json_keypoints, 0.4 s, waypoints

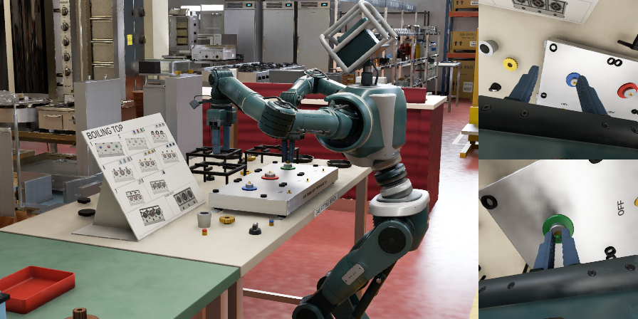R 318 -59 913, -1 0 -100, -99 13 1, 13. L 384 363 1012, 0 0 -100, 0 -100 0, 60. Base. Camera -498 2233 1362, 40 -90 -18, -92 -40 0
{"right": {"points": [318.6, -58.4, 1032.8, 334.1, -60.7, 912.8, 301.7, -56.5, 912.9]}, "left": {"points": [383.9, 362.1, 1132.4, 384.2, 322.7, 1012.2, 384.1, 402.5, 1012.5]}, "base": [0.0, 0.0, 0.000]}

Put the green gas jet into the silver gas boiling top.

{"right": {"points": [318.4, -57.9, 1030.8, 330.4, -66.2, 910.8, 305.3, -50.9, 910.9]}, "left": {"points": [384.3, 362.1, 1132.1, 384.4, 322.7, 1012.0, 384.4, 402.5, 1012.3]}}
